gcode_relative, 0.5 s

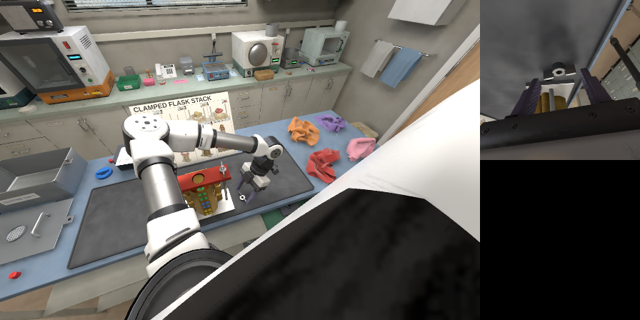R 496 -236 41, -1 50 -86, -100 -1 1, 65. Base. Camera 235 -44 611, 55 -37 -75, -56 -83 0

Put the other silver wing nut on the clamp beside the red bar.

G91 G1 X-0.3 Y-0.4 Z-15.5 A0.1 B0.0 C0.0 S41.5
